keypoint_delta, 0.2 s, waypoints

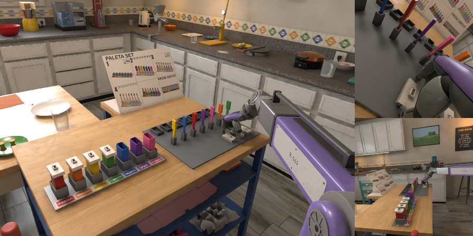R 247 569 953, 1 100 0, -65 1 76, 29, tips 15 12 122, 15 78 123, 6 35 85, -8 31 77, -18 32 69. Base. Camera 589, 2 46 89, 100 -4 0

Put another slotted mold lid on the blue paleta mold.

R500501500489500513510500489t501521496i503475496m500498496r500499496l502499496 B500500500
